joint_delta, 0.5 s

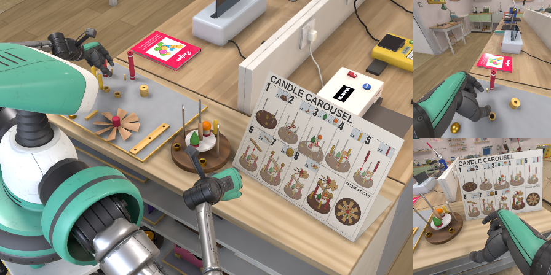R joints 17 65 -34 139 -153 52 -83, 423 -106 124, 18 65 -74, 97 -26 1, 51, tips 15 1 124, 15 92 126, 6 44 74, -10 40 66, -21 39 60. L joints 84 98 -98 104 56 -29 89, 492 509 108, 42 -36 -83, -65 -76 0, 23, tips 15 -20 124, 15 -73 125, 7 -43 74, -10 -40 66, -22 -39 59. Torso joints 304. Base. Camera -289 -935 1277, 47 57 -68, 77 -64 -1

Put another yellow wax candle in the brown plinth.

R500500503501503502498499t500500500i500500500m500500500r500499500l501500500 L531535469458440444610499t500500500i500500500m499500500r500500499l500500500 T499 B500500500
